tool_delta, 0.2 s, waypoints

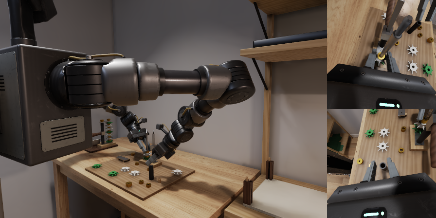R -59 323 880, -62 71 33, 46 0 89, 31. L -93 333 1083, 52 71 -48, -68 0 -74, 29. Base. Camera 418, 0 11 99, 100 2 0

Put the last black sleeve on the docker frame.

R495500505501501500500 L496502489502500499500 B500500500
